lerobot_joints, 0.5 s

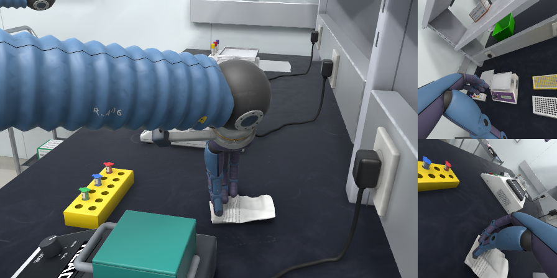R joints 70 90 -78 88 123 -62 -72, 573 -744 17, 2 -4 -100, 54 84 -3, 16, tips 18 26 144, 23 56 142, 6 58 142, -11 71 138. L joints 85 4 -46 78 35 -107 47, 843 -84 374, 0 0 -100, -100 0 0, 116, tips 15 27 139, 23 -111 142, 6 -111 142, -10 -112 137. Torso joints 349. Camera 239 -1185 373, 52 75 -40, 83 -56 2
{"right_j1.pos": 70.1, "right_j2.pos": 90.1, "right_j3.pos": -78.3, "right_j4.pos": 88.2, "right_j5.pos": 123.3, "right_j6.pos": -61.9, "right_j7.pos": -71.6, "right_grip.pos": 14, "right_thumb_x.pos": 18.1, "right_thumb_y.pos": 26.0, "right_thumb_z.pos": 144.5, "right_index_x.pos": 22.8, "right_index_y.pos": 55.5, "right_index_z.pos": 141.8, "right_middle_x.pos": 6.1, "right_middle_y.pos": 58.4, "right_middle_z.pos": 142.1, "right_ring_x.pos": -10.6, "right_ring_y.pos": 71.5, "right_ring_z.pos": 137.6, "left_j1.pos": 85.2, "left_j2.pos": 4.3, "left_j3.pos": -46.2, "left_j4.pos": 78.1, "left_j5.pos": 35.3, "left_j6.pos": -107.4, "left_j7.pos": 46.6, "left_grip.pos": 100, "left_thumb_x.pos": 15.2, "left_thumb_y.pos": 26.8, "left_thumb_z.pos": 138.8, "left_index_x.pos": 23.0, "left_index_y.pos": -110.9, "left_index_z.pos": 142.2, "left_middle_x.pos": 6.0, "left_middle_y.pos": -110.9, "left_middle_z.pos": 142.1, "left_ring_x.pos": -10.5, "left_ring_y.pos": -111.6, "left_ring_z.pos": 137.4, "t1.pos": 348.6}

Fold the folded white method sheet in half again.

{"right_j1.pos": 70.3, "right_j2.pos": 90.3, "right_j3.pos": -77.8, "right_j4.pos": 88.4, "right_j5.pos": 123.4, "right_j6.pos": -62.4, "right_j7.pos": -71.3, "right_grip.pos": 12, "right_thumb_x.pos": 18.5, "right_thumb_y.pos": 27.9, "right_thumb_z.pos": 144.5, "right_index_x.pos": 22.8, "right_index_y.pos": 55.4, "right_index_z.pos": 141.8, "right_middle_x.pos": 6.1, "right_middle_y.pos": 58.2, "right_middle_z.pos": 142.0, "right_ring_x.pos": -10.5, "right_ring_y.pos": 71.4, "right_ring_z.pos": 137.5, "left_j1.pos": 85.2, "left_j2.pos": 4.3, "left_j3.pos": -46.1, "left_j4.pos": 78.2, "left_j5.pos": 35.3, "left_j6.pos": -107.5, "left_j7.pos": 46.6, "left_grip.pos": 100, "left_thumb_x.pos": 15.2, "left_thumb_y.pos": 26.8, "left_thumb_z.pos": 138.8, "left_index_x.pos": 23.0, "left_index_y.pos": -110.9, "left_index_z.pos": 142.2, "left_middle_x.pos": 6.0, "left_middle_y.pos": -110.9, "left_middle_z.pos": 142.1, "left_ring_x.pos": -10.5, "left_ring_y.pos": -111.6, "left_ring_z.pos": 137.4, "t1.pos": 348.7}
